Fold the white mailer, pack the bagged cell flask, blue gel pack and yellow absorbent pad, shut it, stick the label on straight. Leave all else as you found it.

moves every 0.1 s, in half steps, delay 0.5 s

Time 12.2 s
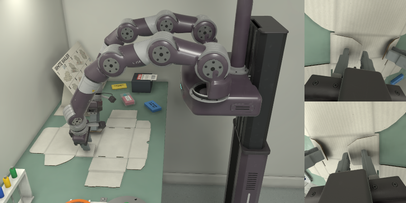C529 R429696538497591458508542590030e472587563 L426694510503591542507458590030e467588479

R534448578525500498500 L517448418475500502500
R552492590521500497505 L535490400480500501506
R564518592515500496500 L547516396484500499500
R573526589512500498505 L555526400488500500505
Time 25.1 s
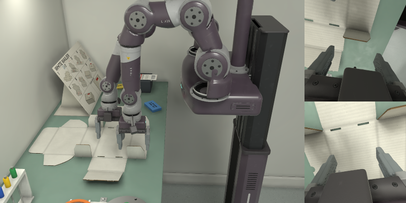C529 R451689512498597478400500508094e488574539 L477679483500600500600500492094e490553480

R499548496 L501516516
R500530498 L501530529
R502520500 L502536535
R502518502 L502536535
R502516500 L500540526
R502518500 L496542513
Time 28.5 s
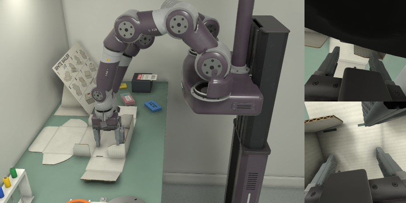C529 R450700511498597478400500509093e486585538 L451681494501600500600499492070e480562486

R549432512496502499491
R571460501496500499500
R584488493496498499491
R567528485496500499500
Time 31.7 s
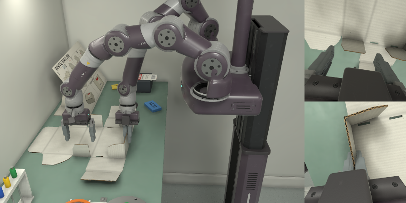C529 R469693511497596472401500510007e499575539 L422678497501600500599499490094e472573486

hold
L498498500
hold
hold
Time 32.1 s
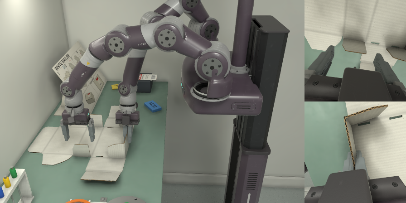C529 R469693510497596472401499510007e499575539 L422677497500600500599500490094e472573486

L502500500
L502514500
L504540499
L504560499500498500500
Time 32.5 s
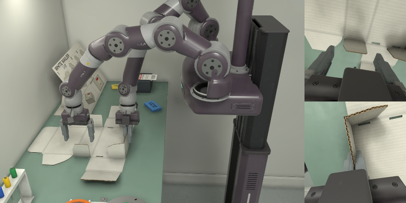C529 R469693510497596472401500510007e499575539 L422678497500600500599500490094e471573486

L504566499
L510552500
L518526499
L523502498
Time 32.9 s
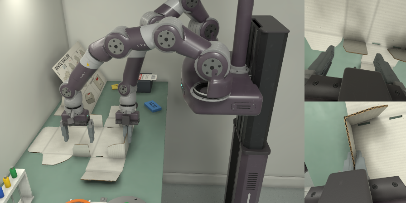C529 R469693510497596472401500510007e499575539 L422680497500600500599500490094e471574486

L523488498
L523482498
L527480496
L533478495
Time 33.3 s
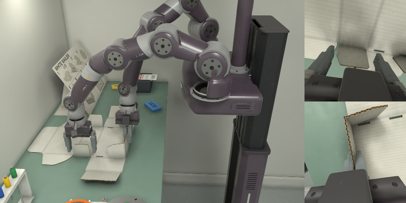C529 R469693510497596472401500510007e499575539 L423692497500600500600500491094e470584486

L539476496
L545476495
L552478494
L556484493
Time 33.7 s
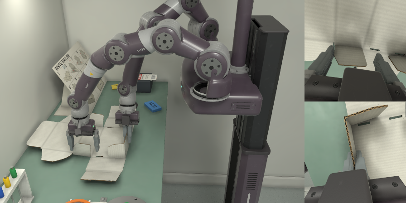C529 R469693510497596472401500510007e499575539 L426689497498600500600502491094e471580486

L558492493
L558498493
L560504494
L556512495499500492492
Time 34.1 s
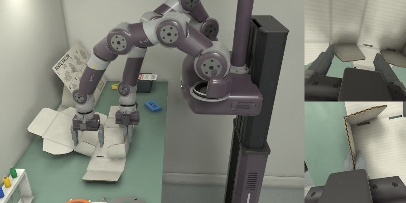C529 R469693511497596472400500509007e499575539 L432683496497600500599503490094e474571486

L549518496
L535522498499500492489
L514520500
L506516503
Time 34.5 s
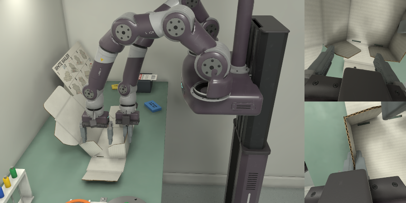C529 R470693511497596472400500510007e499575539 L441679496496600500599504490094e478564486

hold
hold
hold
hold
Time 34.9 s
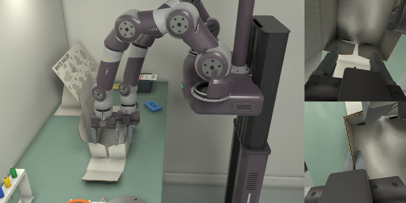C529 R470693511497596472400499510007e499575539 L449680495497600500600503491074e480561486

R498504500500502498510 L505516497501500494497
R498498500500502498528 L507516495
R498490500
R500480502500502500500
R504450515500500500500
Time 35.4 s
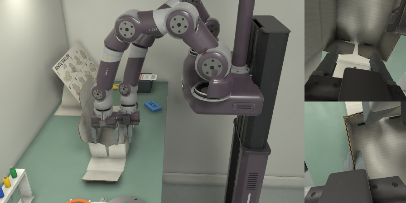C529 R470693510497596472400499510007e499575539 L449680495497600499600502491074e480562487

R509422532
R507420554501510496500
R500434573501524492493
R494460588502540488500
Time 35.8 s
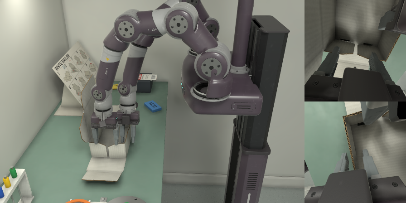C529 R470693511497596472401500510035e499574539 L449681495498600500600502491071e480561486

R490482600503550484497
R489494606503554482500
R487496605503556482495
R487498605501558484500
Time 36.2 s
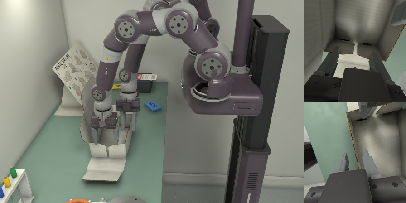C529 R470681515497596472401500511035e502561545 L449681495499600500600501491071e480562486

R487502605501558484495
R489514602497556481500e470510570 Le496514501
R486526597495554483495
R484536597493552483500
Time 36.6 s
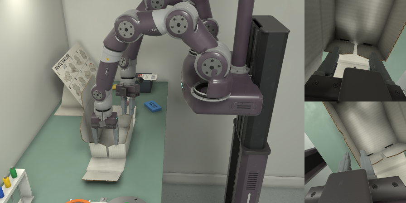C529 R469673537497596474411510545025e500554557 L449681495499600500600501491071e480561486

R485540595491550482500
R485542593488552484500
R485542593488552484490
R485540593488552484500
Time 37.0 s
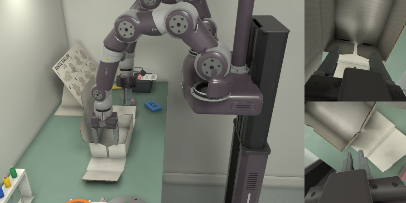C529 R466674559498596473439520576015e495554571 L449681495499600500600501491071e480562486

R486538587490548484500
R493526556495530491500
R499510520499512496500
R500500500
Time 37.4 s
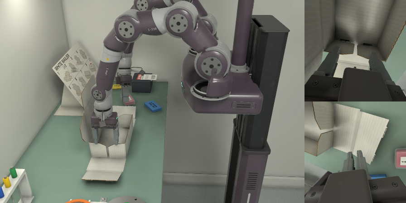C529 R462682579499594466474533591010e491564588 L449681495499600500600501491071e480561486

hold
hold
hold
R498500498
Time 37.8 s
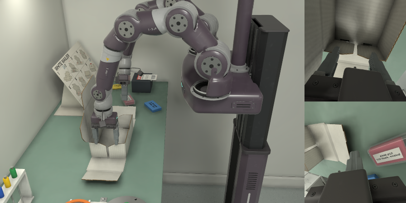C529 R459689596497591459507541591000e491576601 L449681495499600500600501491071e480561486

R497500495
hold
R499498496
hold
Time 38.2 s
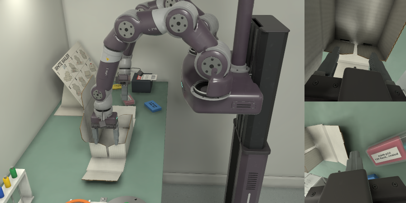C529 R460690596497591459508541591000e491576601 L449681495499600500600501491071e480562486

hold
R495532483498500502500
R491562468
R494552463
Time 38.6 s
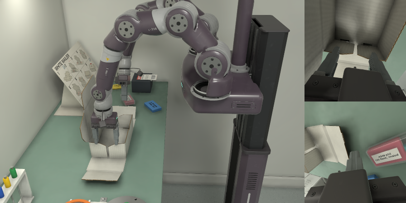C529 R459690596497591459508541591000e491577601 L449681495499600500600501491071e480562486

R496516465
R497478467
R499452471
R497438467498500500500
R498432461
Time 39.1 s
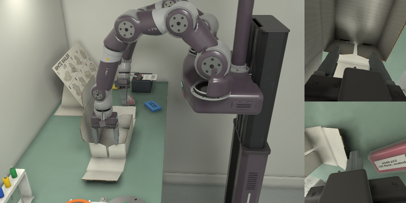C529 R458696592497591458508542590000e490583600 L449681495499600500600501491071e480562486

R496432449
R496440441500500500530
R494460440
R495480446498500500540
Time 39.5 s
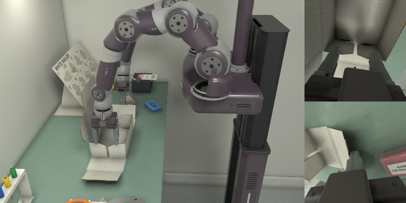C529 R458695587496591458508542591000e489579596 L449681495499600500600501491071e480562486

R494496448498498500530
R495504446498498500533
R495510444
R495514444
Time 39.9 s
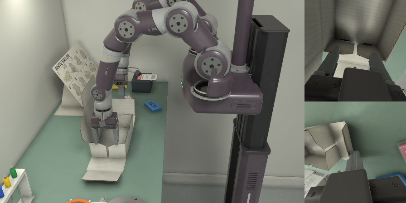C529 R457680577496591458508542590012e489566589 L449681495499600500600501491071e480562486

R494518440
R494520438500500500483
R493516442502500500500
R496508449504500499483
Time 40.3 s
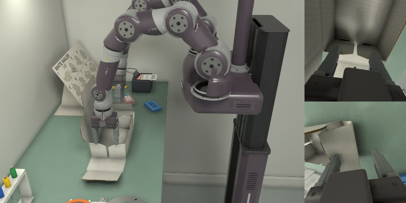C529 R456678566496591458508542590085e489563582 L449681495499600500600501491071e480562486

R495502457512500498500
R496502463520500499496
R496510477527502506500
R493518491530502513497
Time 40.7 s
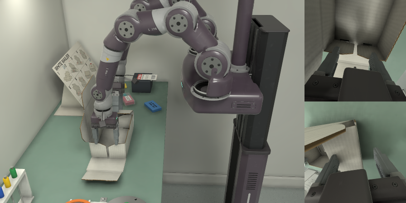C529 R455681555496591458508542590083e487566574 L449681495499600500600501491071e480562486

R490528496529504519500
R484538497529504523490
R483540503526504527500
R483538507524504528490
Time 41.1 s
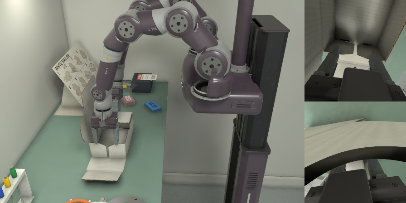C529 R454683545497593464508536593048e485565564 L449681495499600500600501491071e480562486

R484534514522504528489
R485532518518504523490
R489524520514502514490
R493518517511502508500
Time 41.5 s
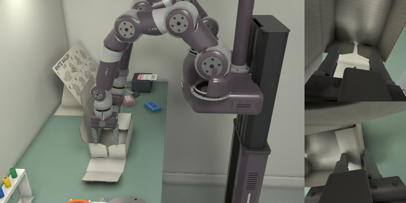C529 R453687544486598486508515599037e486566554 L449681495499600500600501491071e480562486

R496514512
R499514508504500501500
R499518508
R501518508502500500500
